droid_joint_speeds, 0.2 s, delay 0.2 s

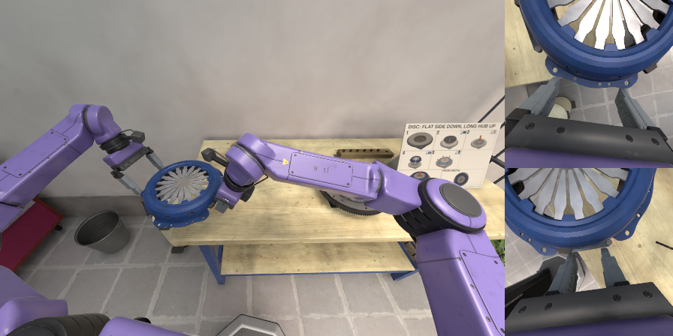R joints 99 10 99 101 65 91 -15, 401 147 1033, 12 38 -92, 98 -18 6, 40. L joints 99 84 96 96 71 128 -126, 441 410 1029, -6 -40 -91, -99 14 0, 94. Torso joints 705. Base. Camera 135 18 1426, 72 14 -68, 19 -98 0

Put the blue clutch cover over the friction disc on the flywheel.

[0.00, -0.01, 0.00, 0.00, 0.00, 0.00, 0.00, 0.57, 0.00, 0.01, 0.00, 0.00, 0.00, 0.00, -0.01, 0.00, 0.000, 0.000, 0.000, -0.06]
